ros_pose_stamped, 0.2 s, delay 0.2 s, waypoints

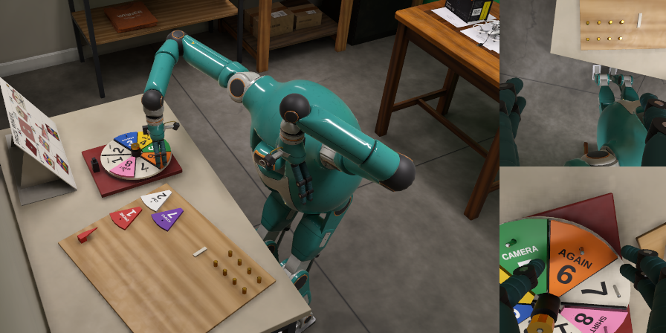R 359 -356 72, 0 3 -100, 37 93 3, 86, tips 0 -52 145, 12 50 147, -12 51 146. L 330 290 411, 0 0 -100, 0 -100 0, 126, tips 0 75 145, 12 -74 147, -12 -74 147. Base. Camera 1095 1066 1426, -47 -58 -67, -79 61 3
right_pose: {position: {x: 0.3593, y: -0.3558, z: 0.0720}, orientation: {x: -0.190, y: -0.982, z: -0.016, w: 0.002}}
right_gripper: {position: 0.0856}
right_thumb: {thumb_x: 0.0000, thumb_y: -0.0522, thumb_z: 0.1452}
right_index: {index_x: 0.0115, index_y: 0.0502, index_z: 0.1468}
right_middle: {middle_x: -0.0115, middle_y: 0.0508, middle_z: 0.1464}
left_pose: {position: {x: 0.3301, y: 0.2905, z: 0.4109}, orientation: {x: 1.000, y: 0.000, z: -0.001, w: 0.001}}
left_gripper: {position: 0.1261}
left_thumb: {thumb_x: 0.0000, thumb_y: 0.0751, thumb_z: 0.1454}
left_index: {index_x: 0.0115, index_y: -0.0740, index_z: 0.1466}
left_middle: {middle_x: -0.0115, middle_y: -0.0740, middle_z: 0.1466}
base: {forward: 0.0000, left: 0.0000, turn_left: 0.000}

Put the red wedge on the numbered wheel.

right_pose: {position: {x: 0.4159, y: -0.3178, z: 0.0941}, orientation: {x: -0.192, y: -0.981, z: -0.007, w: 0.003}}
right_gripper: {position: 0.0852}
right_thumb: {thumb_x: 0.0000, thumb_y: -0.0520, thumb_z: 0.1453}
right_index: {index_x: 0.0115, index_y: 0.0506, index_z: 0.1468}
right_middle: {middle_x: -0.0115, middle_y: 0.0506, middle_z: 0.1464}
left_pose: {position: {x: 0.3305, y: 0.2910, z: 0.4110}, orientation: {x: 1.000, y: 0.001, z: 0.000, w: 0.001}}
base: {forward: -0.0002, left: -0.0002, turn_left: 0.000}
